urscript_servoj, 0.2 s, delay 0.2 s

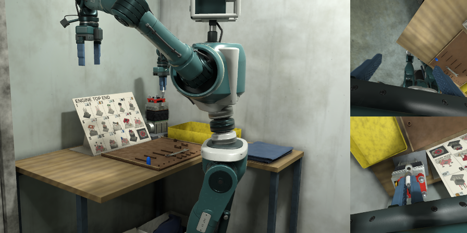R joints 68 85 -54 78 -96 103 -154, 383 -596 1111, -1 -1 -100, 55 84 -1, 10. L joints 141 43 -118 94 126 -97 44, 430 231 1283, 0 0 -100, 0 -100 0, 110. Torso joints 484. Base. Camera -165 1453 1330, 22 -96 -18, -97 -23 2
servoj([1.1812, 1.4756, -0.9416, 1.3641, -1.6675, 1.8031, -2.6962]) # right
rq_move(233) # right
servoj([2.4678, 0.7461, -2.0661, 1.6443, 2.2021, -1.6985, 0.7765]) # left
rq_move(0) # left
set_torso([0.484])
set_base([0.000, 0.000, 0.0000])

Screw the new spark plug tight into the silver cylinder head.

servoj([1.1276, 1.4766, -0.9696, 1.3503, -1.6484, 1.7254, -2.7057]) # right
rq_move(255) # right
set_base([0.000, 0.000, 0.0002])
